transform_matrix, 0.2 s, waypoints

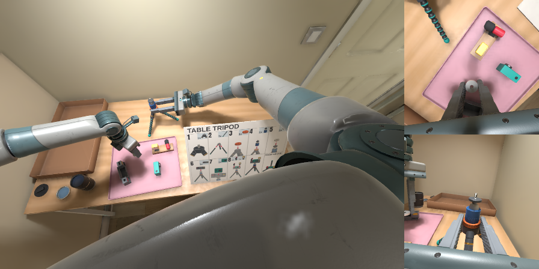R 713 -8 938, 30 94 -14, 95 -31 0, 40. L 520 147 890, 0 0 -100, -84 -55 0, 30. Base. Camera 117 -26 1611, 44 -20 -87, -40 -92 0
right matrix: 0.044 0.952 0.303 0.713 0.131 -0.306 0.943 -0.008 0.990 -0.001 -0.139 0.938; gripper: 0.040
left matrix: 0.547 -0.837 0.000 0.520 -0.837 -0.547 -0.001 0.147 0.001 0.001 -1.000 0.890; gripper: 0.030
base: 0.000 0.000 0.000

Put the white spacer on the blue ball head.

right matrix: 0.043 0.952 0.303 0.713 0.132 -0.307 0.943 -0.007 0.990 -0.001 -0.139 0.938; gripper: 0.031
left matrix: 0.715 -0.699 -0.001 0.562 -0.699 -0.715 -0.001 0.114 0.000 0.001 -1.000 0.945; gripper: 0.024
